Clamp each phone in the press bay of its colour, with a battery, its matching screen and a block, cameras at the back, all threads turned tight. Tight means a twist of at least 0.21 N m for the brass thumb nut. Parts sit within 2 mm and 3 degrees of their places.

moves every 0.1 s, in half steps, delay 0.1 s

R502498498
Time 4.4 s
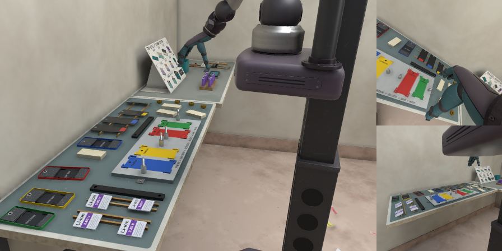C523 R505573572500600500406500535096t515488623i521606624m504606625r487607622l472604602e571448537

B505500500
B518499500
B533498500
B543497500
R491504504 B542497500
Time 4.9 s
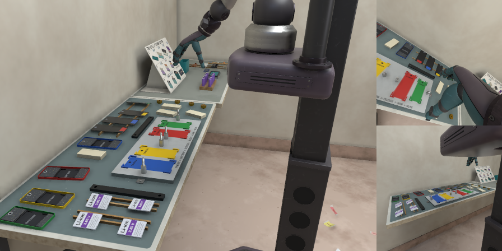C523 R495573576500600500406500535096t515488623i521606624m504606625r487607622l472604602e560448541

B531497500
B513499500
hold
hold
hold
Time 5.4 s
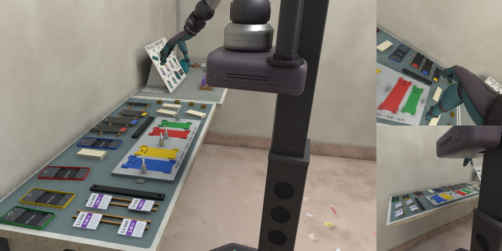C523 R489573579500600500406500535096t515488623i521606624m504606625r487607622l472604602e554447544

hold
hold
hold
hold
hold
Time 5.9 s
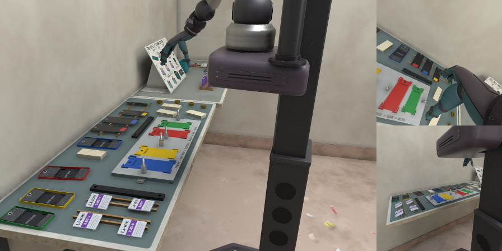C523 R488573580500600500406500535096t515488623i521606624m504606625r487607622l472604602e553448545

R502502498
R500514498e500514500
R500530498e500532500
R500550500e503550504
R502564498e511566512
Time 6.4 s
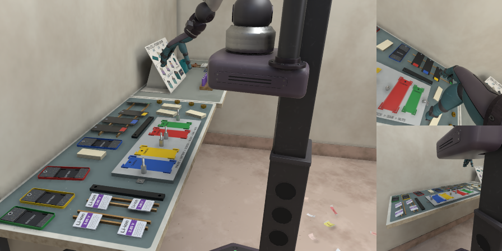C523 R488577580500600500406500535096t515488623i521606624m504606625r487607622l472604602e554452545

R502568498e513570514
R502562498e508564509
R502556498e505558503
R502552498e500552498
R502552498e499552496
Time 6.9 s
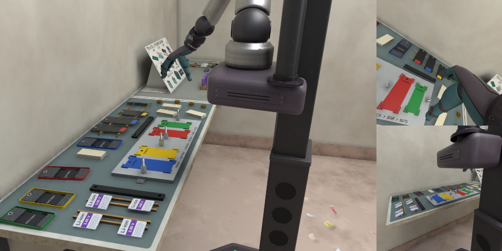C523 R488590580500600500406500535096t515488623i521606624m504606625r487607622l472604602e555464547

R500554500e497554496
R500552500e494552493
R500544500e487544484
R502528498e487528486
hold
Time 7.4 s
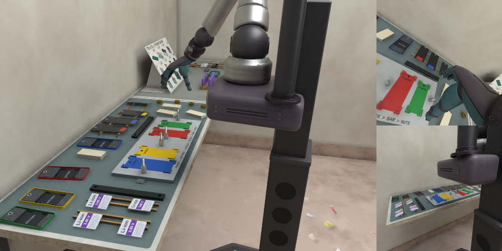C523 R488599580500600500406500535096t515488623i521606624m504606625r487607622l472604602e554474545

hold
hold
hold
hold
Ri501500500r500495501
Rm501500500r500472499l501485506
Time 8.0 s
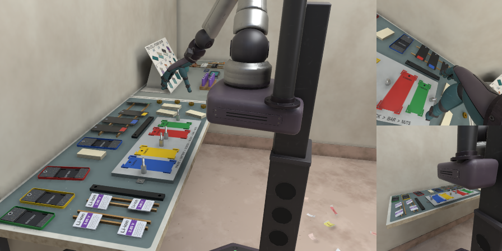C523 R488600580500600500406500535096t515488623i521606624m504606625r487607622l472604602e553474545

Ri502500500m502500500r501440477l505454502
Rr502443452l507438477
Rr506469448l506455454
Rr502493473l504484459
Rr500500493
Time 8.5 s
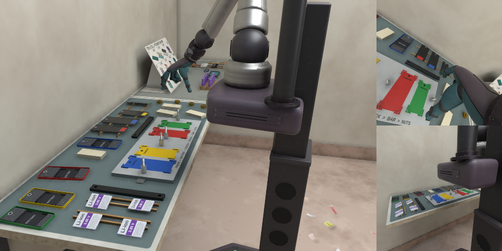C523 R488600580500600500406500535096t515488623i523606624m506606625r490540572l478537572e553474545

Rr500501496l501500495
R493500495t500505501i500492501m500495500l501500498
R475504487500498500500
R448508474500490500500t500505501m500495500
R416512458500474500500t500504500m500495500
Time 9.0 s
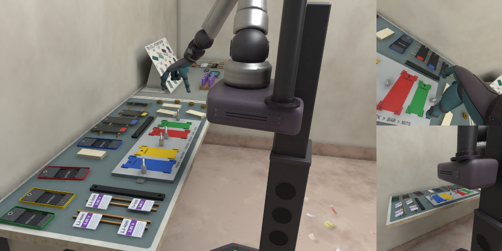C523 R486600579500600500406500534093t515492624i523598625m506602625r491541566l479539560e553475546

R391516447500456500500t500506501i500498500m500498500l500500499
R378518441500438502500t500502500i501500500m501498500
R376518440500424502500
R379518439500418500500m500499500
R382518440500414500500
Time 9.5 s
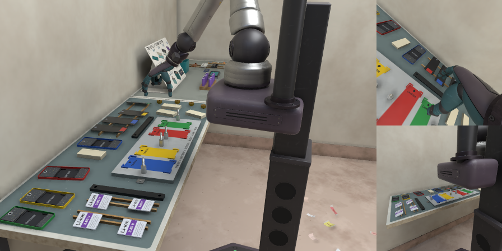C523 R464603569499600500400499500086t515497624i524597625m507598625r491541566l479539559e532479550

R384518440500414500500
R384518442500414500500
R384518442500414500500
R384520442500414502500e383566497
R384522442500414502500e382576493
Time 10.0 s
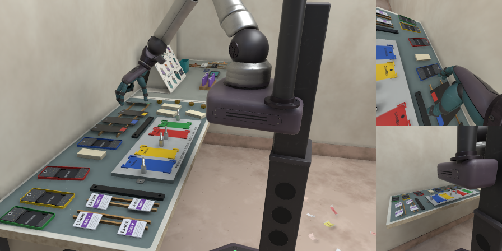C523 R441607558500600500417500444086t515496624i524597625m506598625r491541566l479539559e510489551

R384528442500414502500
R386534441500414500500
R386546443500418500500
R388564443500426500500
R400582449500438500500
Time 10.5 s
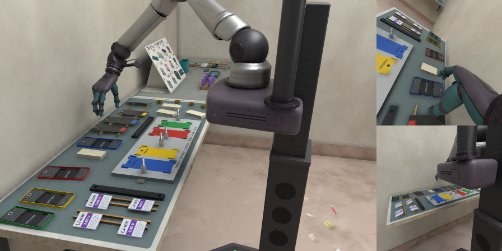C523 R418614546500600499461499408086t515496624i524597625m506598625r491541566l479539559e486509548

R425594462500458500500
R452592477
R477572488
R493546495
R500524498
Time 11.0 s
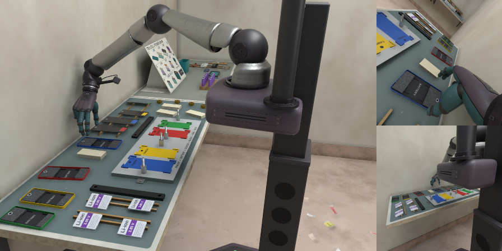C523 R405630540501600499484499401086t515496624i524597625m506598625r491541566l479539559e475530544

R500508500500500502500
hold
hold
R502500500
hold
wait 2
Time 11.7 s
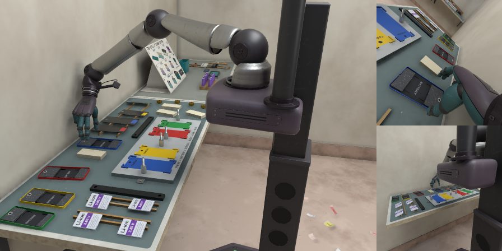C523 R405633540500600499484499401086t515496624i524597625m506598625r491541566l479539559e475531544

hold
R504496499
hold
R504496499
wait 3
R502502500
R502508502
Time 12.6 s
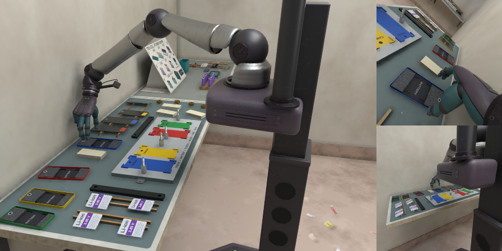C523 R405632540500600499484499401086t515496624i524597625m506598625r491541566l479539559e475531544

R502512502
R503514504
R503514504
R503512504
R502514502
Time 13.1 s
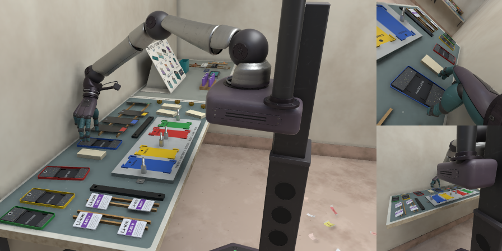C523 R405635541500600499484499401086t515496624i524597625m506598625r491541566l479539559e475534544

R502514502
R502514502
R502514502
R502514500
R502514500
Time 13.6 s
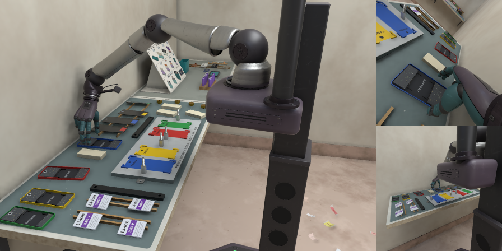C523 R406638541500600499484499401086t515496624i524597625m506598625r491541566l479539559e474536544

R502514500
R502514500
R502514500
R502514500
R502514500
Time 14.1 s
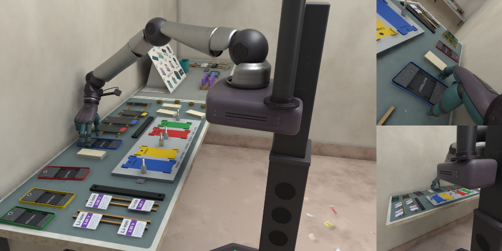C523 R406641541500600499484499401086t515496624i524597625m506598625r491541566l479539559e474539544

R502514500
R502514500
R502514500
R502498500
hold
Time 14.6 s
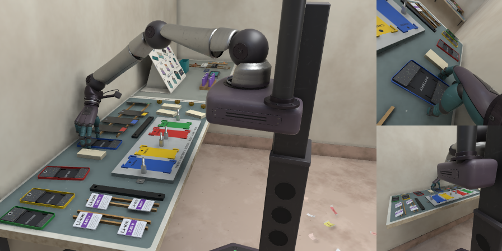C523 R405643541499600499484499401087t515496624i524597625m506598625r491541566l479539559e474541544

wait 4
R502500500m500499500
R502502500m500499501
hold
hold
hold
